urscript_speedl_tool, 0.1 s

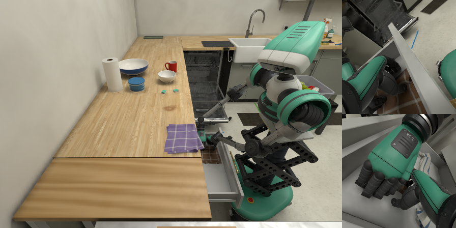R 246 1067 1067, 1 100 -1, -1 0 -100, 52, tips 15 16 124, 21 83 124, 4 82 125, -13 78 121, -27 80 109. L 332 1066 1065, 0 100 0, 0 0 -100, 47, tips 15 -16 125, 21 -78 125, 4 -77 125, -13 -78 121, -28 -80 109. Base. Camera 1557, -1 57 82, 100 1 0

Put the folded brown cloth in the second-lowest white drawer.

speedl(in_tool([-0.002, -0.012, 0.001, 0.00, 0.00, 0.00]), a=5) # right
rq_move(123) # right
set_thumb([0.000, 0.000, 0.000]) # right
set_index([0.000, -0.014, 0.000]) # right
set_middle([0.003, -0.015, 0.002]) # right
set_ring([0.000, 0.000, 0.000]) # right
set_little([0.000, 0.000, 0.000]) # right
speedl(in_tool([-0.001, -0.011, 0.005, 0.00, 0.00, 0.00]), a=5) # left
rq_move(132) # left
set_thumb([0.000, 0.000, 0.000]) # left
set_index([0.000, 0.000, 0.000]) # left
set_middle([0.000, 0.000, 0.000]) # left
set_ring([0.000, 0.000, 0.000]) # left
set_little([0.000, 0.000, 0.000]) # left
set_base([0.000, 0.000, 0.00])
